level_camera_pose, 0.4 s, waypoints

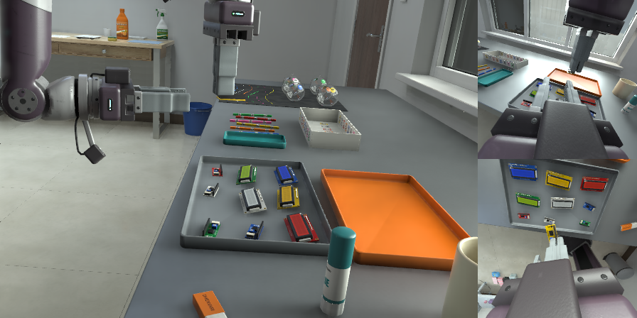R -16 112 676, 0 100 0, 32 0 -95, 2. L -85 141 697, 96 1 27, 27 0 -96, 31. Camera 1105, 2 32 95, 100 -7 0
R496528419500600500532500405002 L479535424596501527527500404031

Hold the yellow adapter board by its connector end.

R492526418500600500521500402000 L481535417598501521521500402031
